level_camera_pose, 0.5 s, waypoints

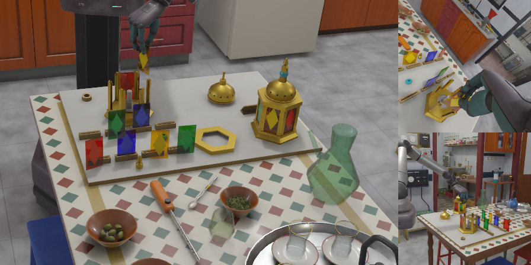R -98 814 1646, -5 100 -8, -71 -10 -70, 0, tips 15 39 124, 24 52 125, 6 53 125, -10 42 56, -22 41 51. Camera 1039, 4 55 83, 100 -8 0
R476704662495600492429490430000t500500500i500500500m500500500r500500500l500500500

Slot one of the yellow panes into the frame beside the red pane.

R476706662495600492427491432000t501513496i499494497m500494497r500501500
